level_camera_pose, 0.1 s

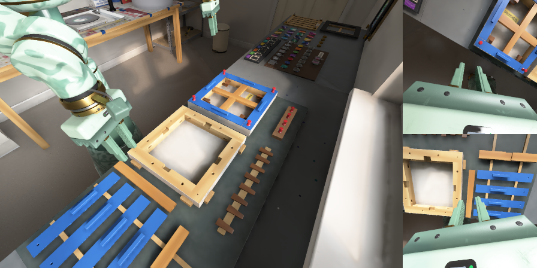R -163 325 233, 20 98 -7, -31 -1 -95, 26. L 62 326 919, 20 98 -7, -32 -1 -95, 26. Base. Camera 562, 1 76 65, 100 -1 0
R459581308520598493469499405026 L516581480520598493468499405026 B500500500

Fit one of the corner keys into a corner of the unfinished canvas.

L516582480 B521504479
